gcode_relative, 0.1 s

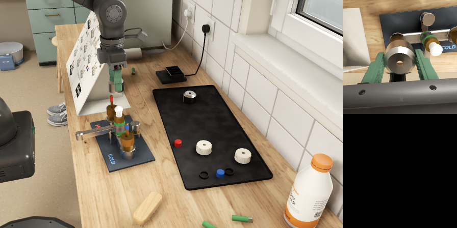R 443 -28 175, 1 0 -100, 7 -100 0, 48. Base. Camera 299 -918 670, 29 78 -56, 95 -32 4

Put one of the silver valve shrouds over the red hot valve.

G91 G1 X-3.7 Y1.3 Z-3.4 A0.0 B0.3 C0.7 S38.1
